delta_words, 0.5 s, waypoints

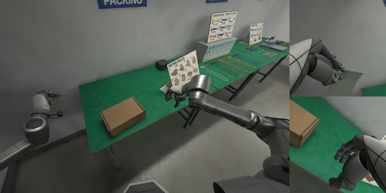R 167 485 433, 0 100 0, -50 0 87, 48, tips 13 19 134, 25 83 135, 6 83 135, -11 84 131. L -521 434 443, -12 54 83, 46 77 -44, 0, tips 17 -42 134, 25 -52 135, 6 -55 135, -11 -53 129. Base. Head -8 45. Camera 1450, 0 71 71, 100 0 0

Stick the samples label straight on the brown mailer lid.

R right 0 close 1t500500500i500500500m500500501r500500500 L right 119 down 2 near 27 tipaway 5 cw 5 tipright 5t495489496i499506499m500502499r499500500 B500500500
